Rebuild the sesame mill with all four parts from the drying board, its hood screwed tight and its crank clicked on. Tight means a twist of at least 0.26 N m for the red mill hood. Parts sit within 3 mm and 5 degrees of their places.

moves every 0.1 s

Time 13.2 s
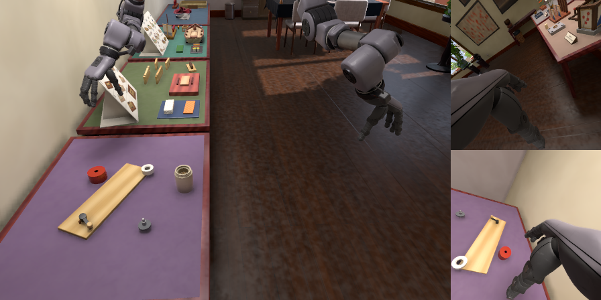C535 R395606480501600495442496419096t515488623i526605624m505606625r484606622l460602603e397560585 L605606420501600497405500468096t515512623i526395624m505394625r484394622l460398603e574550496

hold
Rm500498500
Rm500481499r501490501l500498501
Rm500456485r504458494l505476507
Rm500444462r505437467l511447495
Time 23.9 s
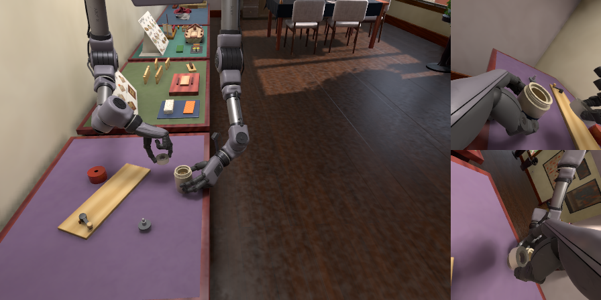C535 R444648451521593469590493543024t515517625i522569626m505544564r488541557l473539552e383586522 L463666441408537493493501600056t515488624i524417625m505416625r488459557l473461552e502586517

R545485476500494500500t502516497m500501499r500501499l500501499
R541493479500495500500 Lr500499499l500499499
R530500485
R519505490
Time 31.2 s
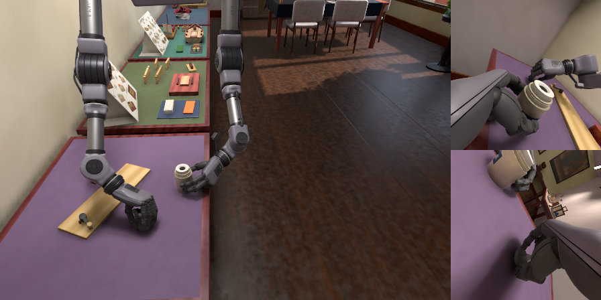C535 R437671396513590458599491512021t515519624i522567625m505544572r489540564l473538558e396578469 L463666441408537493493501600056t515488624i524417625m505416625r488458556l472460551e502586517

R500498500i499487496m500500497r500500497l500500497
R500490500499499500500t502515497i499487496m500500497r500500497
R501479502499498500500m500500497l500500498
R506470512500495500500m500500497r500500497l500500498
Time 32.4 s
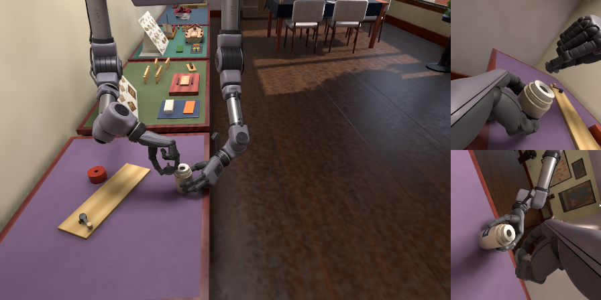C535 R454642428525589461591493541021t514520624i522567625m505545563r488542556l472540551e392588505 L463666441408537493493501600056t515488624i524417625m505416625r488457556l472460551e502586517

R522495540500491499500
R516502529
R510505518501497499500
R505506508
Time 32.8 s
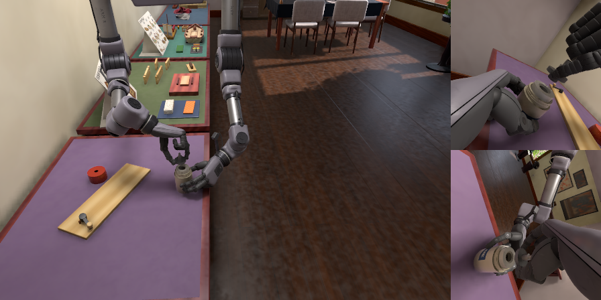C535 R461642441529588463587492549021t514520624i522567625m505545563r488542556l472540551e397588514 L463666441408537493493501600056t515488624i524417625m505416625r488457556l472460551e502586517

R502505502
hold
hold
hold
hold
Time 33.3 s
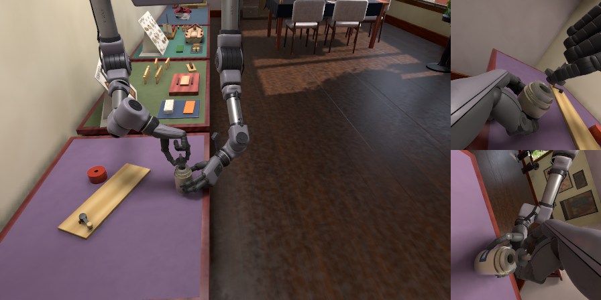C535 R462643441529589464587491549021t514520624i522567625m505545563r488542556l472540551e398588514 L463666441408537493493501600056t515488624i524417625m505416625r488457556l472460551e502586517

R500501500500500501500
R501502500499500502500t504515497m500500499r500501500l500501500
R501503500499500502500
R501505501
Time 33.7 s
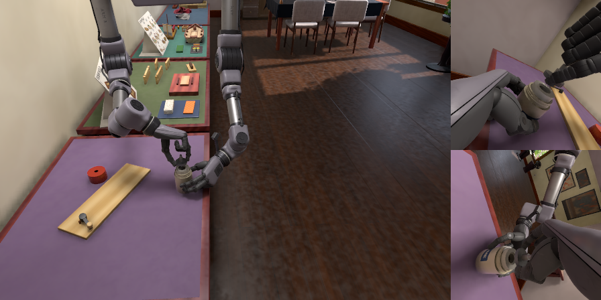C535 R462644441527589463587494549021t515520624i522567625m505545562r488543556l472541551e398588515 L463666441408537493493501600056t515488624i524417625m505416625r488457556l472460551e502586517

R500506500
R500505500
R500505500
R500505500
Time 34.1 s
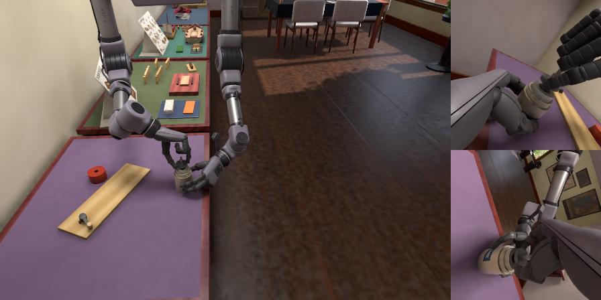C535 R462647441527589463587494549021t516520624i522567625m505545562r488543556l472541551e398588514 L463666441408537493493501600056t515488624i524417625m505416625r488457556l472460551e502586517

R500505500
R500506500
R500506500
R500505500t502514497
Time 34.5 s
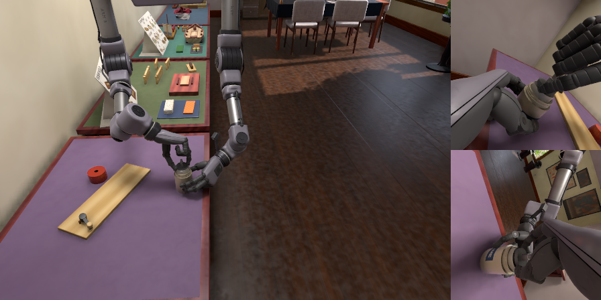C535 R462649441527589463587494549021t516520624i522567625m505545562r488543556l472541551e399588514 L463666441408537493493501600056t515488624i524417625m505416625r488457556l472460551e502586517

R500504500
R500500500
hold
hold
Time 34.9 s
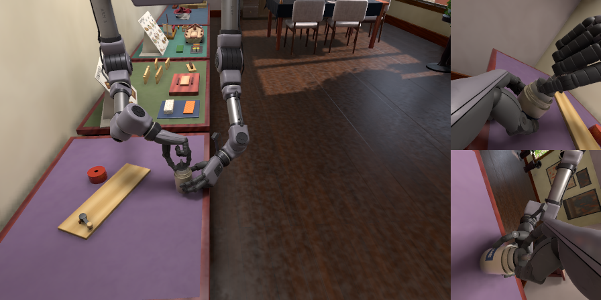C535 R462649441527589463587494549021t515519624i522566625m505545562r488543556l472541551e399588514 L463666441408537493493501600056t515488624i524417625m505416625r488457556l472460551e502586517

hold
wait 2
Rt501514498i499488497 Li500508500
Rt501506499i500495499 Lt502471494i499515499m500514498r500501501l500500501
Rt500499500i500500499 Lt504456486i498522496m500521495
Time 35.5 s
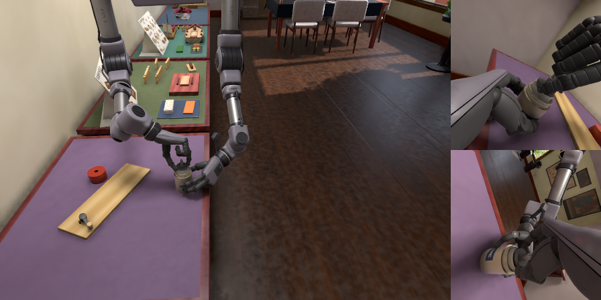C535 R462649441527589463587494549021t515520624i522567625m505545562r488543556l472541551e399588514 L463666441408537493493501600056t515488624i524417625m505416625r488457556l472460551e502586517

Ri500501500 Lt504455485i498523496m500522495
Rt500499500 Lt505454484i498525495m500524494r500499499
R500500500i500501500 Ll500500499
Rt500498500i500502500
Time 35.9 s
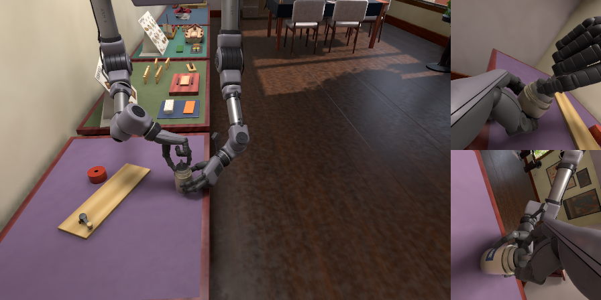C535 R462649441527589463587494549024t515517624i522568625m505545562r488543556l472541551e399588514 L463666441408537493493501600054t515486624i524417625m505417625r488457556l472460552e502586517

Rt501495500i501506500m500500502r500499502l500499501
Rt500495500i501509500m500499506r500499505l500499504
Rt500498500i501507500m500498507r500499505l500499504
Rt499501500i500503500m500499507r500499505l500499505
